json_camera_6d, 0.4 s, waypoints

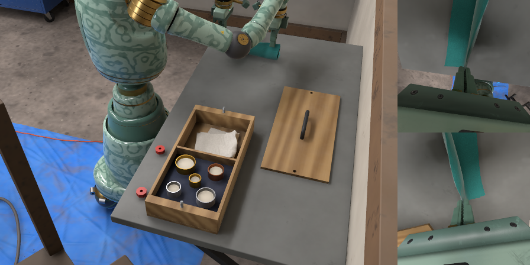R 288 -347 1655, 1 73 68, 36 -64 68, 2. L 96 -399 1714, 1 73 68, -36 64 -68, 3. Base. Camera 952, -1 -73 -68
{"right": {"position": [0.288, -0.347, 1.655], "rotation": [-0.932, -0.242, 0.270, 0.363, -0.638, 0.680], "gripper": 0.002}, "left": {"position": [0.096, -0.399, 1.714], "rotation": [0.931, 0.243, -0.271, -0.364, 0.637, -0.679], "gripper": 0.003}, "base": [0.000, 0.000, 0.000]}

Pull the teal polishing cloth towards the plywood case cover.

{"right": {"position": [0.275, -0.296, 1.656], "rotation": [-0.931, -0.247, 0.268, 0.364, -0.635, 0.682], "gripper": 0.005}, "left": {"position": [0.084, -0.347, 1.715], "rotation": [0.927, 0.244, -0.284, -0.374, 0.634, -0.677], "gripper": 0.006}, "base": [0.000, 0.000, 0.000]}
